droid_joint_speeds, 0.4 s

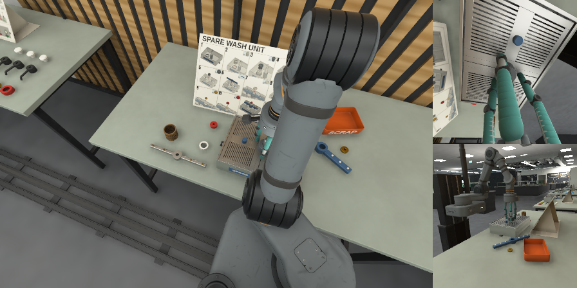R joints -54 47 19 135 -8 30 29, 411 155 910, 0 0 -100, -50 -86 0, 66. Torso joints 762. Base. Camera 2 192 1579, 46 17 -87, 35 -94 0

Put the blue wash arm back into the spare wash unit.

[0.15, -0.06, -0.31, -0.14, -0.14, 0.54, -0.15, 0.48, 0.000, 0.000, 0.000, 0.000]
